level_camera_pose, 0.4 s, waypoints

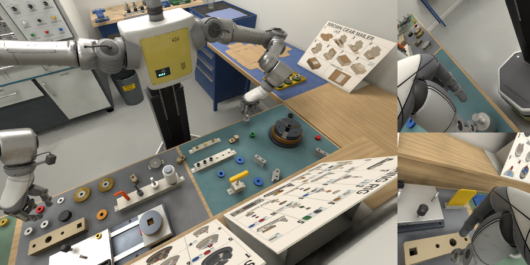R -530 563 195, 1 100 0, -28 0 -96, 10, tips 16 33 135, 17 71 136, 7 47 81, -11 43 71. L 213 638 694, 0 100 1, 97 0 23, 19, tips 15 -27 134, 16 -76 136, 7 -48 80, -11 -43 71. Camera 732, -5 75 66, 100 6 0
R367641299501600500472500404010t500500500i500500500m500500500r500500500 L553660423500600501597500523019t500500500i500500500m500500500r500500500

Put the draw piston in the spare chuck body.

R367641299501600500472500404011 L554669423500600501597500523019m500501499
